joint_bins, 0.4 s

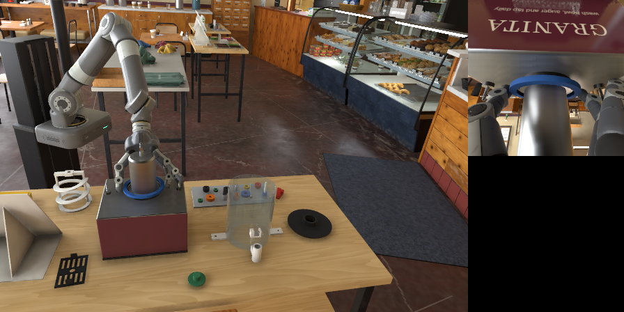R joints -27 35 -57 110 1 15 -53, 638 -320 185, 37 -59 -72, 86 50 3, 125, tips 0 -77 176, 30 116 164, 0 72 178, -30 116 165. Torso joints 653. Base. Camera 1174 -1109 787, -26 85 -47, 95 32 6

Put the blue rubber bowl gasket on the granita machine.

128 128 128 128 128 128 128 224 128 122 127 128 128 128 128 135 127 128 128 128 128 128 128 128
